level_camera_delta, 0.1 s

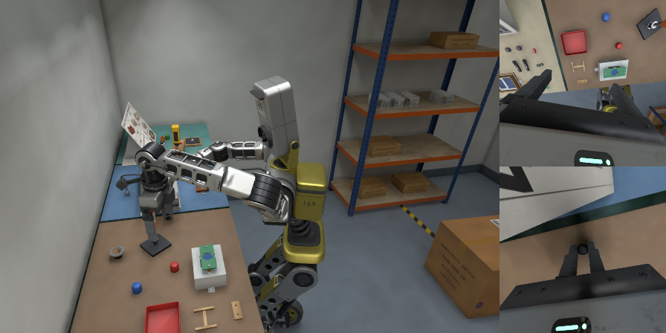R -366 971 1225, 0 100 0, 98 0 21, 20. L -240 594 725, 0 100 0, 13 0 99, 110. Base. Camera 991, 1 49 87, 100 -2 0

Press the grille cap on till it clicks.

R510474498500500500490 L500500500
